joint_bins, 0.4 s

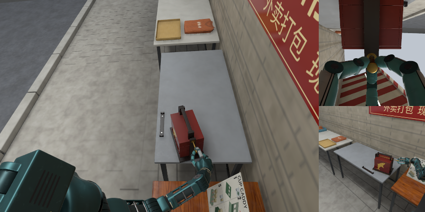R joints -2 22 71 40 -48 -127, 610 203 1034, 22 93 -29, -81 34 48, 12, tips 0 -13 152, 13 7 152, -13 7 152. Torso joints 825. Base. Camera 256 -261 2121, 22 62 -75, 89 -44 -10

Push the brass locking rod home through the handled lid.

124 130 125 127 133 131 30 128 128 128 128 128 128 128 128 128 128 128 128 128
